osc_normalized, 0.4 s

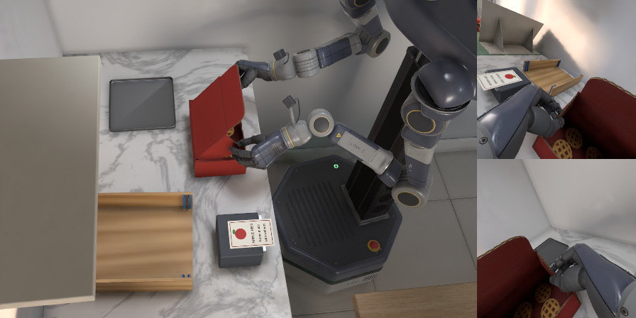R 419 -173 130, 79 31 -54, 37 -93 1, 2, tips 14 39 125, 21 58 126, 3 54 126, -12 47 121, -28 50 109. L 457 23 128, 62 -57 -54, -69 -73 -1, 2, tips 15 -36 124, 21 -55 126, 4 -51 126, -12 -46 121, -28 -49 109. Base. Camera 758 767 1321, -21 -50 -84, -95 30 6

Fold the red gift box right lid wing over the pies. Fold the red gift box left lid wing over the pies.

[0.002, -0.001, -0.001, 0.000, 0.000, 0.000, 0.99, 0.001, -0.021, 0.006, 0.000, 0.012, 0.003, 0.003, 0.006, 0.001, 0.000, 0.000, 0.000, 0.000, 0.000, 0.000, 0.002, -0.001, -0.001, 0.000, 0.000, 0.000, 0.78, 0.008, 0.077, 0.015, 0.001, -0.064, 0.014, 0.000, -0.050, 0.007, 0.000, -0.033, 0.000, -0.006, -0.027, 0.000, 0.000, 0.000, 0.000]
